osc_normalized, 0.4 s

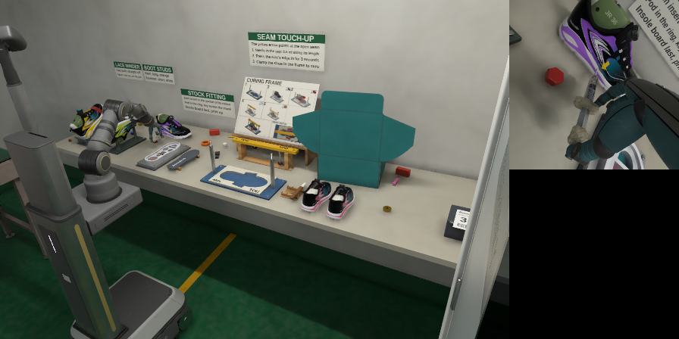R 610 225 60, -9 0 -100, 100 0 -9, 40, tips 13 2 104, 13 74 105, 5 36 60. Base. Camera -767 -1344 922, 73 49 -48, 52 -85 -7

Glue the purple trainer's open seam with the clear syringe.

[0.028, -0.009, -0.005, -0.002, 0.001, 0.027, 0.38, -0.001, 0.013, 0.006, -0.002, -0.019, 0.005, 0.000, 0.000, -0.008, 0.000, 0.000, 0.000]
